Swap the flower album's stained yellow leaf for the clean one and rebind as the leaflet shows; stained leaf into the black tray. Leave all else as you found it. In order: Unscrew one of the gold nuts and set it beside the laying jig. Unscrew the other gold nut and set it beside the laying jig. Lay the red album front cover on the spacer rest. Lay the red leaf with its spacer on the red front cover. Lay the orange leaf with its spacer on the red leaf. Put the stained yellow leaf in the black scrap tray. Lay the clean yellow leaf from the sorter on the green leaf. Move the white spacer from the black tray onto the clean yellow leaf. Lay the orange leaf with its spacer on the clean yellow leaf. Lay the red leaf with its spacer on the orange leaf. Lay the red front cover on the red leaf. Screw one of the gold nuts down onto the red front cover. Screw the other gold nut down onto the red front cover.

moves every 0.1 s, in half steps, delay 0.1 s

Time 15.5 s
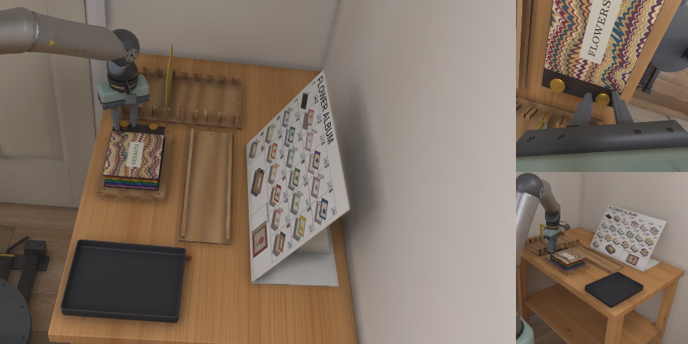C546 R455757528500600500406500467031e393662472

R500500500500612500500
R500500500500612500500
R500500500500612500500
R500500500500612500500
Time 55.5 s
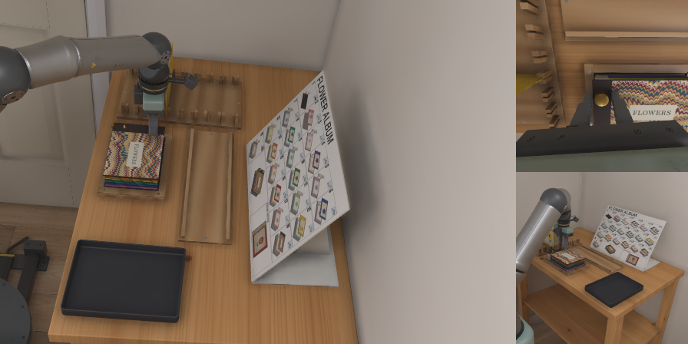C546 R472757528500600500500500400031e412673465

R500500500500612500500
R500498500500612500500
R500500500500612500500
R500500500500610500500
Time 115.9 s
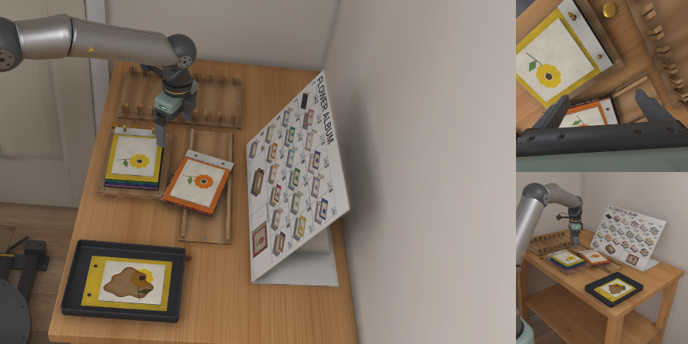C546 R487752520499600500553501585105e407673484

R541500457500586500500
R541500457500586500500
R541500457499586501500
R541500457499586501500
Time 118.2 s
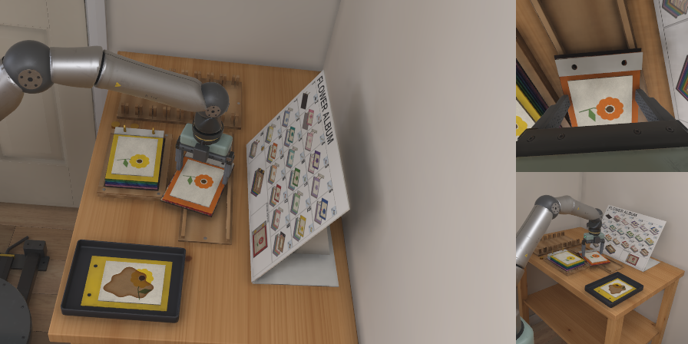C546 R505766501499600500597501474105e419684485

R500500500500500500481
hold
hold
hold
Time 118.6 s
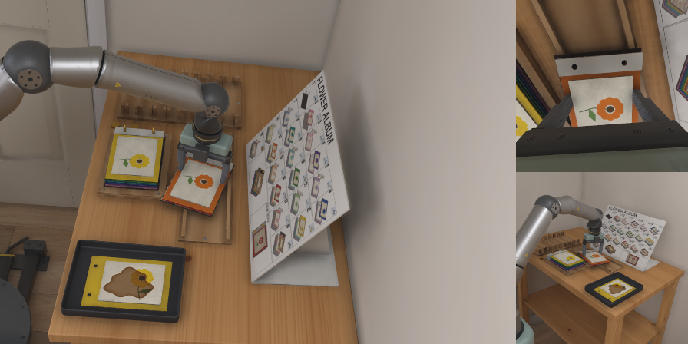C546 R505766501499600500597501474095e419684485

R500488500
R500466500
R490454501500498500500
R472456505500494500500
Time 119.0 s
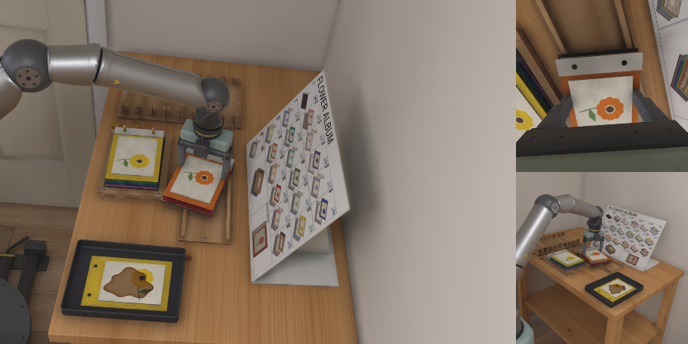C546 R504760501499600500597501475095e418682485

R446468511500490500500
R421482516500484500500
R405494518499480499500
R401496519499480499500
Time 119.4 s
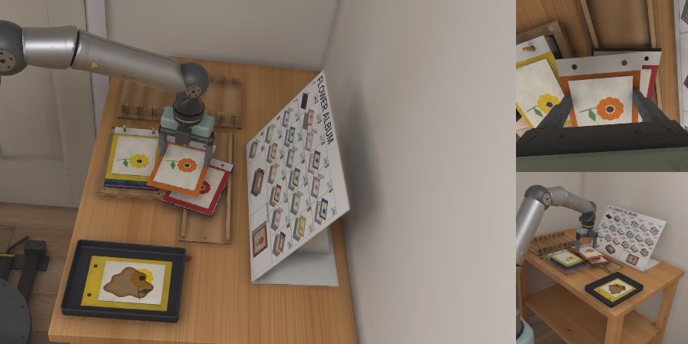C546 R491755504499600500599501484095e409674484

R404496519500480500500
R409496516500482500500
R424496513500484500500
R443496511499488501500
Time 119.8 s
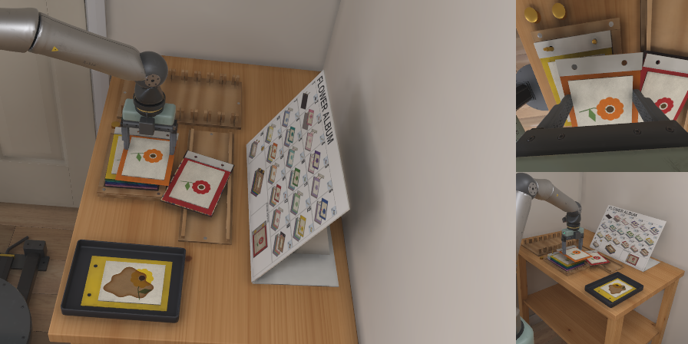C546 R468755508501600500600499500095e389662480

R467500507500494503500
R484500504
R497500500500500500500
hold
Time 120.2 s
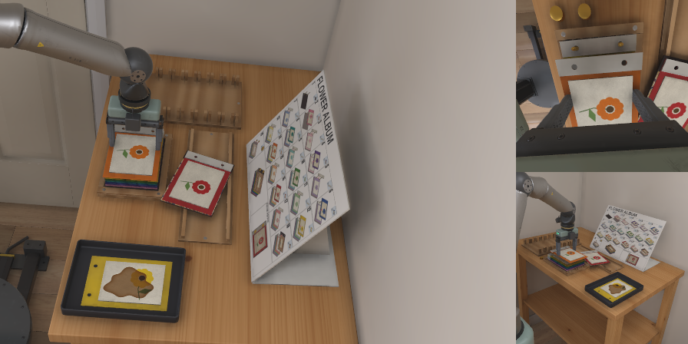C546 R464755509500600500600500503095e386660479

hold
R500500517
R498502533
R500506531
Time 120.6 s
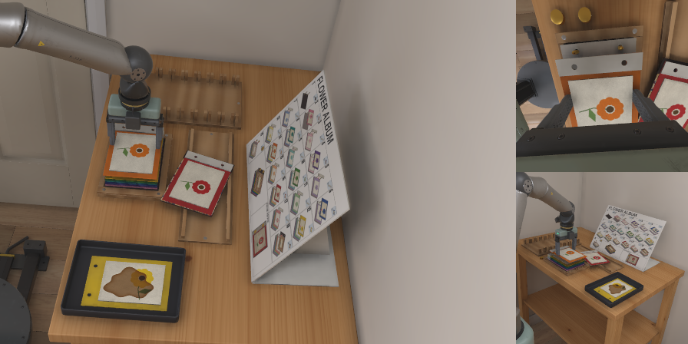C546 R464755512500600500600500502095e386660480

R501508518
R500510508
R499512501
R500514500
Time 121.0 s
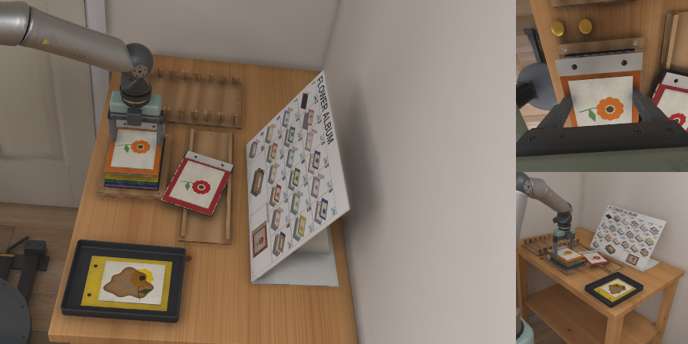C546 R464757515500600500600500502095e388661482

R500512500
R500506500
hold
hold
R500508500
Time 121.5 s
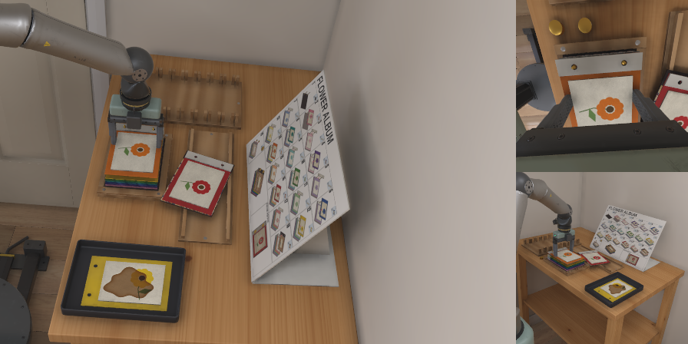C546 R464759515500600500600500502095e388662482

R500514500
R500512500
hold
hold
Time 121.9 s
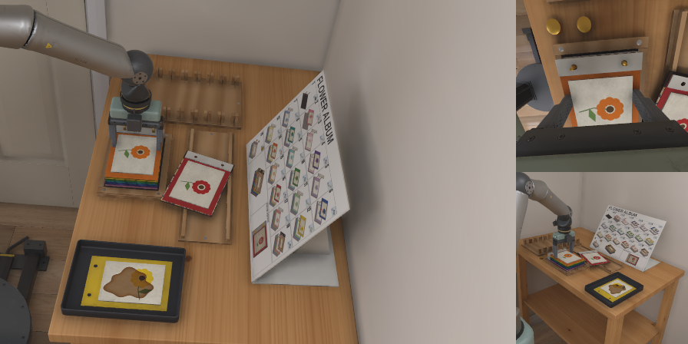C546 R464761515500600500600500502095e389662483

R500500500500498500510
hold
R500500500500500500500
hold
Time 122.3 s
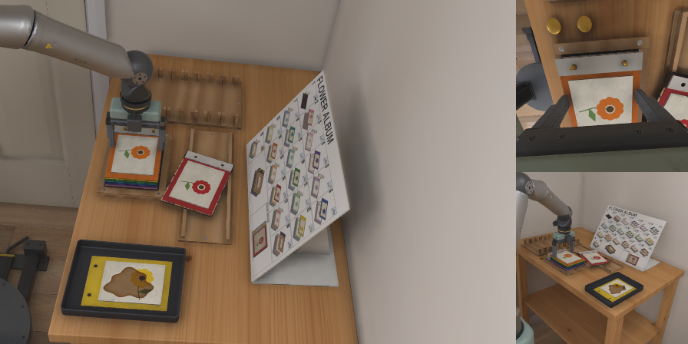C546 R464761515500600500600500503105e389662483

R500494500
R504470499
R514448494500504500500
R551456483500512500500
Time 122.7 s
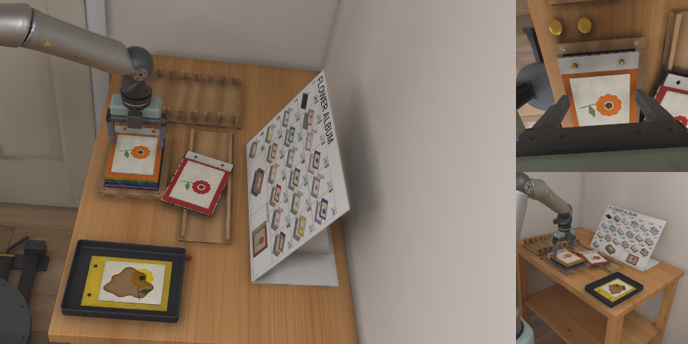C546 R464756515500600500600500503105e388662482

R589478471500520500500
R608496464500524503500
R609500463501524501500
R611502461500524500500
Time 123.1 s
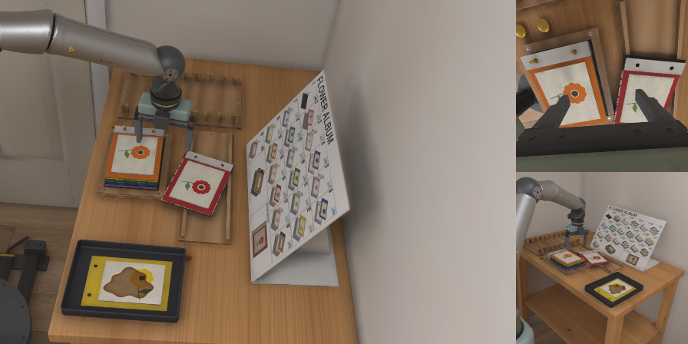C546 R483752509499600500599501488105e398667484

R604504463500522500500
R578520474500516500500
R548534483499510499500
R520526495
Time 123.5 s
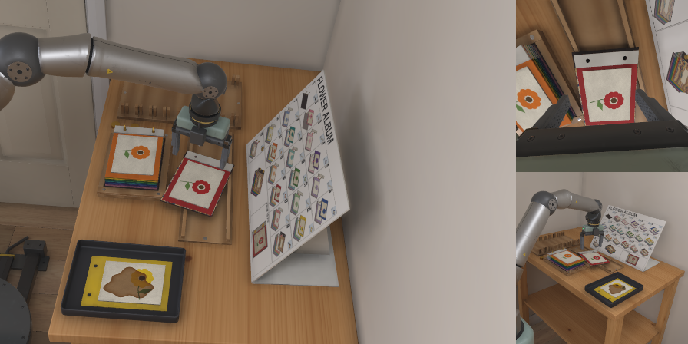C546 R503755502498600500596502473105e415680485

R506510500
hold
hold
hold
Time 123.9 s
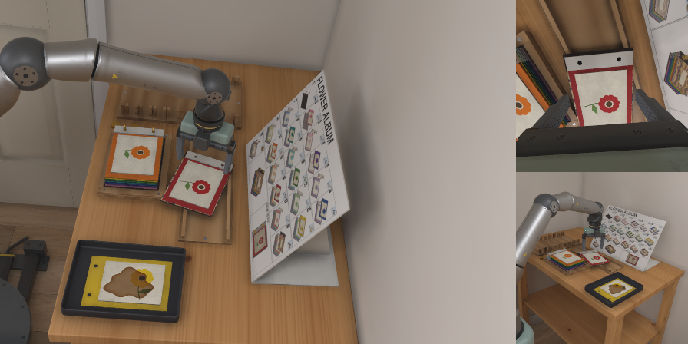C546 R505757502499600500596501473105e418683485

R500526500
R500550500
R500550500
R499532499
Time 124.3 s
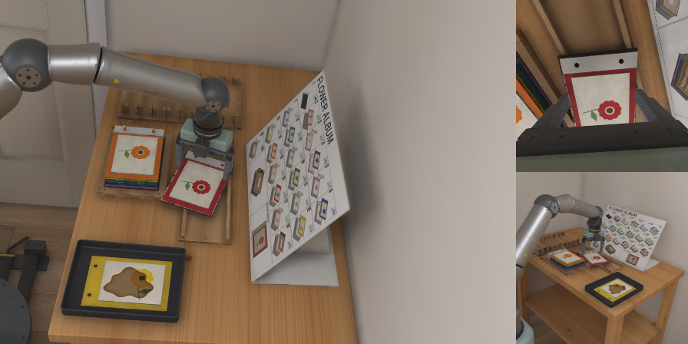C546 R505764502499600500596501473105e419684485

R500516500
hold
R500500500
hold
hold
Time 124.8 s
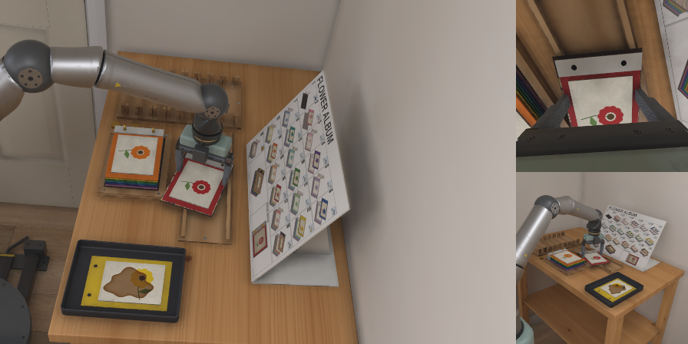C546 R505767501499600500596501473105e419685486

R500500500500500500481
hold
hold
hold
R500488500
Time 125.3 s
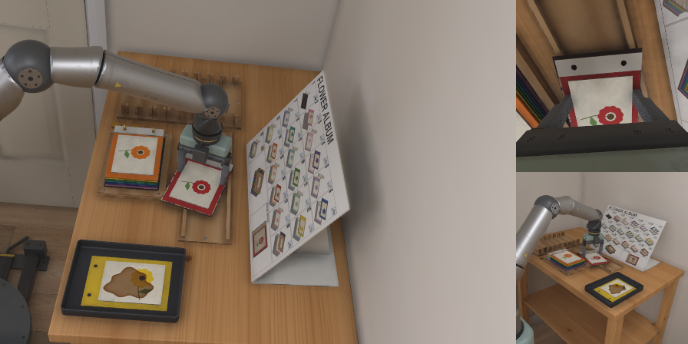C546 R505767501499600500596501473095e419685486

R500466500
R492450500500498500500
R480448503500496500500
R455462508500490500500
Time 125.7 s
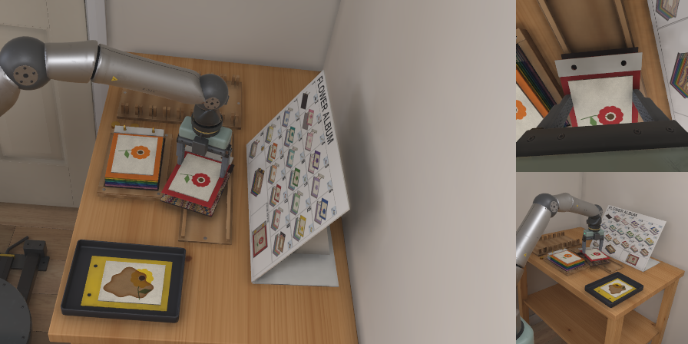C546 R503759502499600500596501474095e418683485

R425480515500484500500
R402492520500480500500
R397496520500478500500
R399496520500478500500
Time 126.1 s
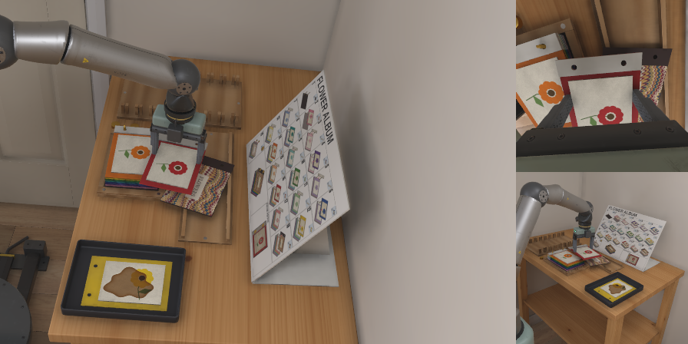C546 R483755505500600500599500488095e400668483

R405496518500480500500
R419496515500484500500
R441496511500488500500
R466498508499492501500
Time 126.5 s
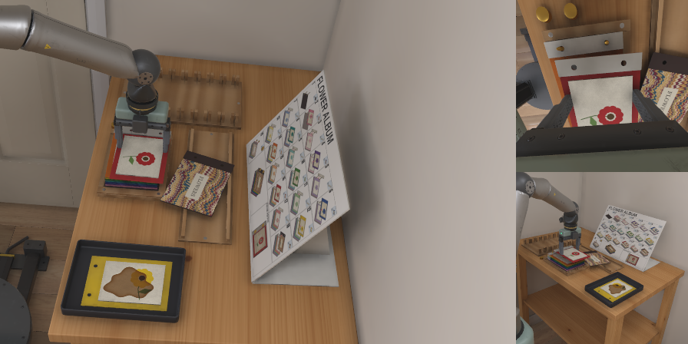C546 R467754508501600500600499500095e389662480

R486500503
hold
hold
hold
R500500517
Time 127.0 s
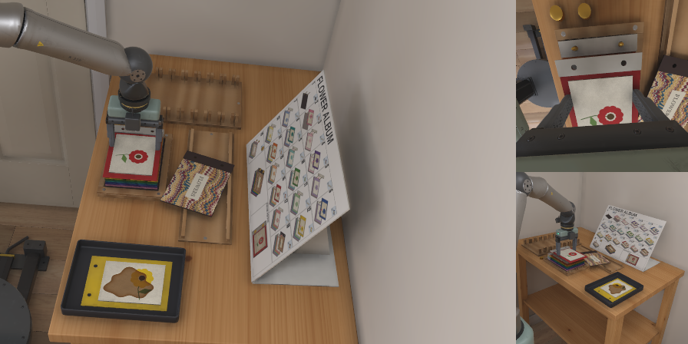C546 R464754509500600499600500503095e386660480

R500502534501500499500
R500506531
R498508518
R500510508
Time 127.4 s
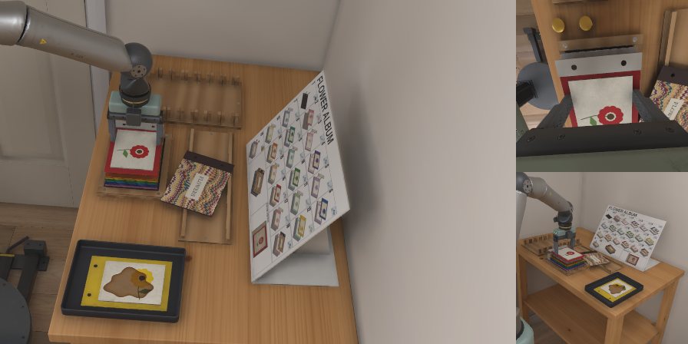C546 R464755514500600500600500503095e387661482

R500512503
R501514499
R501512499
R500506500
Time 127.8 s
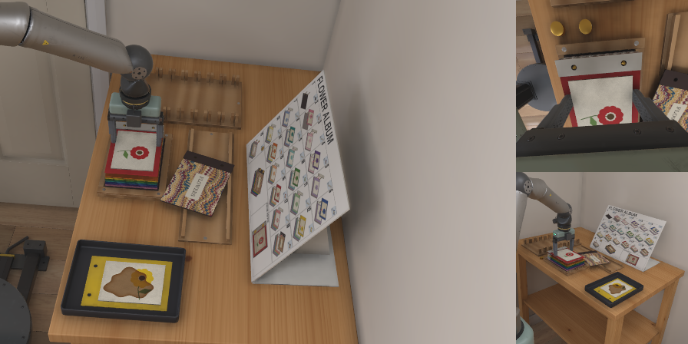C546 R464758515500600500600500503095e388662482

hold
hold
hold
R500504500
R500506500
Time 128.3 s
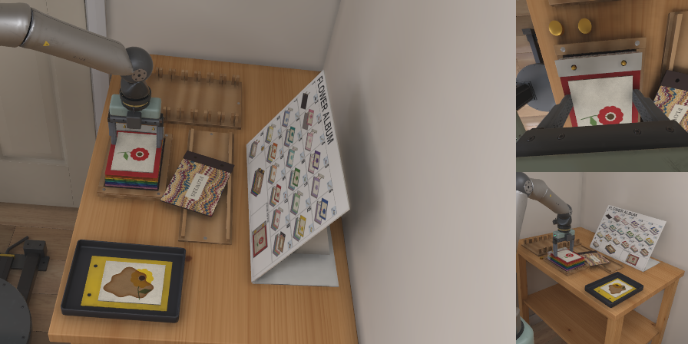C546 R464759515500600500600500503095e388662482

hold
hold
hold
R500500500500500500510
hold
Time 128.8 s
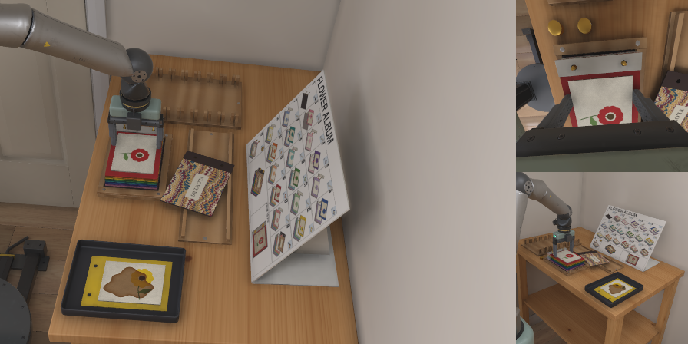C546 R464759515500600500600500503095e388662483

hold
hold
R503486497501498499500
R506460494503496497500
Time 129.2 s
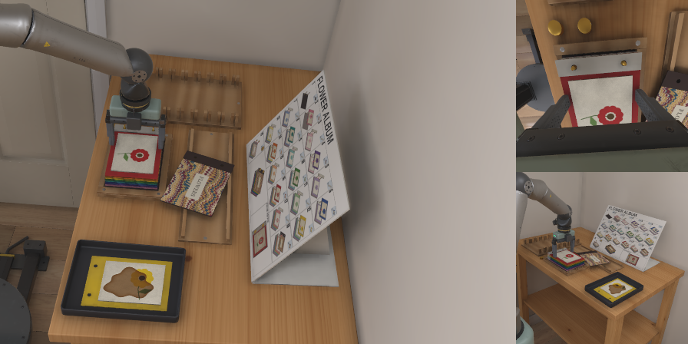C546 R464759515500600500600500503105e388662483

R516452479511482486500
R536466456526462466500
R544480442532452458500
R539486448531454461500
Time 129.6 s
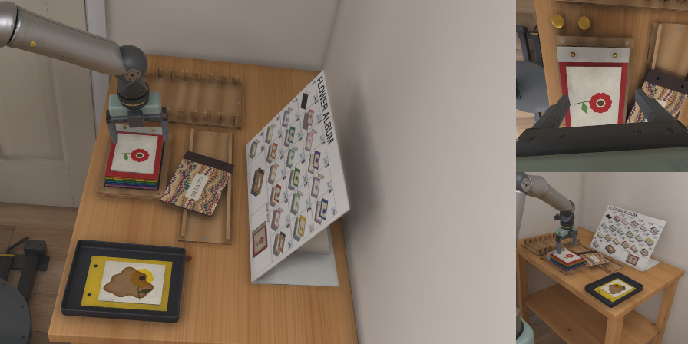C546 R468752510512599511598486517105e382658475

R534488455529458463500
R534488455527460465500
R534490455526460466500
R533490456526460466500
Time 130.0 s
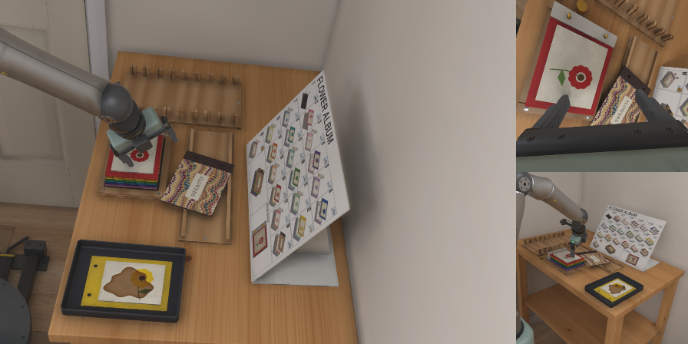C546 R477748498532585543577451541105e380656463

R530492456527460465500
R533502451529456461500
R536510445533450456500
R533516445533450456500
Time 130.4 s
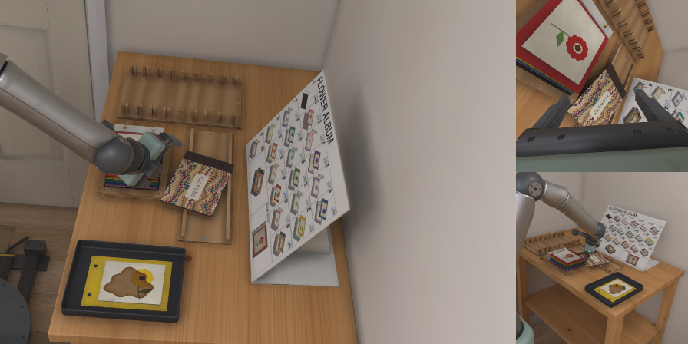C546 R483748489535567566549427547105e387659456

R529520447530456459500
R519516465520470472500
R507508487509488489500
hold
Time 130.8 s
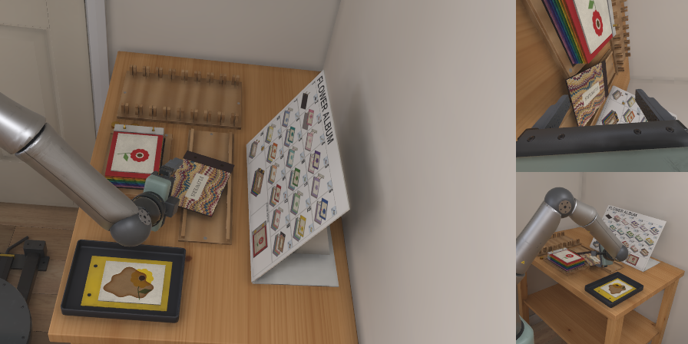C546 R489751478526541587512409539105e405670442

R500500500
hold
hold
R501516504504500499500
R501530510511500497500
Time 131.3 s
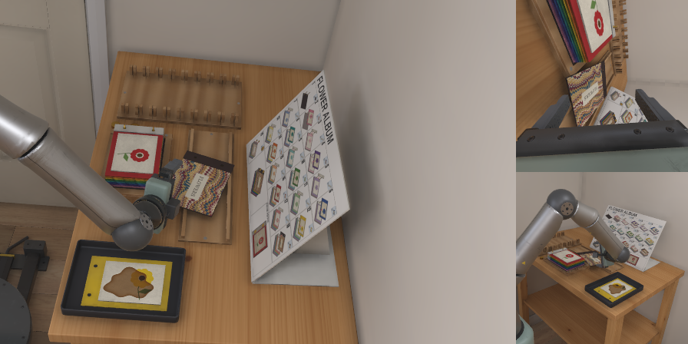C546 R489751478525540588511408539105e407671442

R504530516511500497500
R507518521511500497500
R508508526511500497500
R508502526509500497500
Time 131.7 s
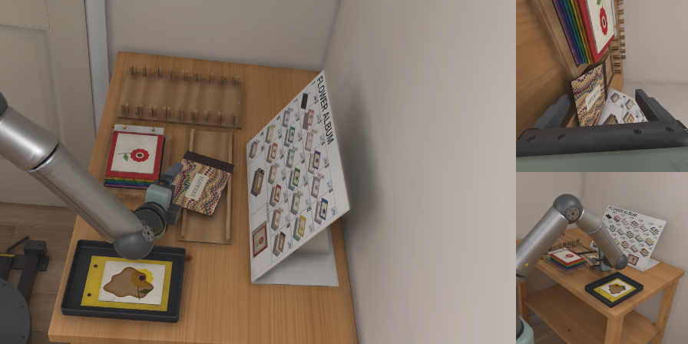C546 R490757482526533591509405531105e411675440

R503498517
R501498504501500499500
hold
R500500500
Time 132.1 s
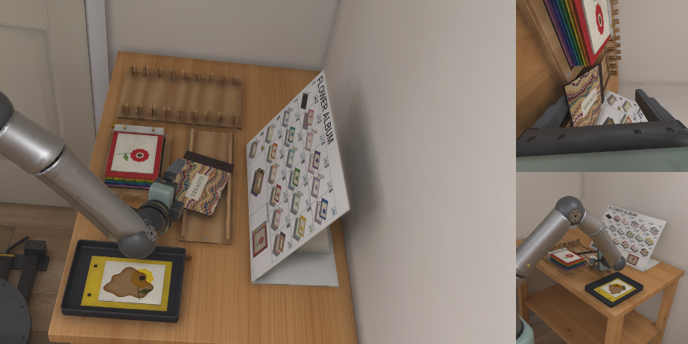C546 R491757485526528592508404527105e412676440

R500500500500500500460
R500500500500500500460
R500500500500500500460
R500500500500500500460
